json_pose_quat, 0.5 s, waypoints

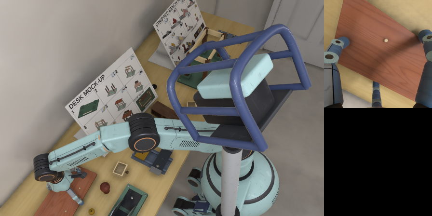R 495 395 26, 1 -13 -99, -9 99 -13, 142, tips 0 -69 150, 78 40 143, -73 36 146. Base. Camera -38 613 1167, 27 -53 -80, -89 -46 1
{"arm": {"position": [0.495, 0.395, 0.026], "rotation": [0.003, -0.046, 0.997, -0.067], "gripper": 0.142, "thumb": [0.000, -0.069, 0.150], "index": [0.078, 0.040, 0.143], "middle": [-0.073, 0.036, 0.146]}, "base": [0.000, 0.000, 0.000]}

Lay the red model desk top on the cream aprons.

{"arm": {"position": [0.496, 0.394, 0.037], "rotation": [0.004, -0.046, 0.997, -0.068], "gripper": 0.125, "thumb": [0.000, -0.066, 0.150], "index": [0.056, 0.032, 0.149], "middle": [-0.049, 0.029, 0.152]}}
